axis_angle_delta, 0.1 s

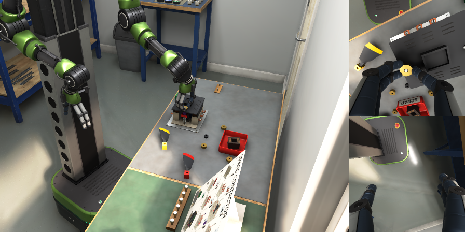R 175 -201 888, 4 -1 -100, 100 -5 4, 126, tips 0 -75 146, 12 74 147, -12 74 147. L 470 202 859, -2 -6 -100, 17 98 -6, 16, tips 0 17 144, 12 -16 146, -12 -15 145. Base. Camera 1188 -874 1732, -48 66 -58, 80 60 2

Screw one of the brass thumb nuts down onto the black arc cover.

right position: 0.0 0.0 0.0; index: 0.0 0.0 0.0; middle: 0.0 0.0 0.0
left position: 0.2 -0.1 0.0; rotation: 0.00 -0.02 -1.00 38.5; gripper: 0.1; thumb: 0.0 -1.4 -0.5; index: 0.0 1.0 -0.4; middle: 0.0 1.0 -0.3
base: 0.0 0.0 0.0
